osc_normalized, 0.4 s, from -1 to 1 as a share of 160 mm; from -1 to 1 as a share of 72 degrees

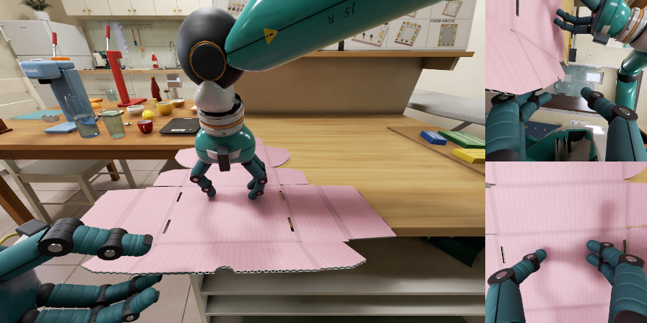R 476 21 841, 25 -4 -97, 2 -100 4, 61, tips 0 -39 145, 12 39 146, -12 39 146. L 299 101 886, 27 -96 -11, 5 -11 99, 48, tips 0 31 146, 12 -36 147, -12 -31 147. Base. Head 0 30. Camera 197 0 1063, 87 0 -50, 0 -100 0

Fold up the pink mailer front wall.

[0.000, 0.000, 0.000, 0.000, 0.000, 0.000, -0.04, 0.000, -0.006, 0.004, 0.000, 0.000, 0.000, 0.000, 0.000, 0.000, 0.152, -0.017, 0.096, 0.085, 0.020, 0.000, 0.33, 0.000, 0.000, 0.000, 0.000, 0.028, -0.003, 0.000, 0.000, 0.000, 0.000, 0.000, 0.000, 0.000, 0.000]
